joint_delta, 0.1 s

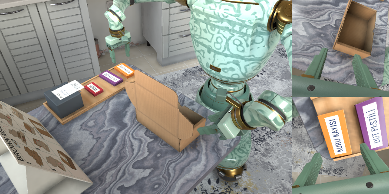R joints 51 76 -40 123 119 -116 -4, 415 -370 91, -1 0 -100, 100 -10 -1, 72. L joints 72 36 -27 73 139 -128 -12, 604 241 196, 0 -70 -71, -100 -6 6, 48. Torso joints 212. Base. Camera 1082 493 752, -52 -55 -65, -70 72 -5

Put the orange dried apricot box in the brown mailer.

R503498497500502493505500 L526477513438527474436500 B500500500
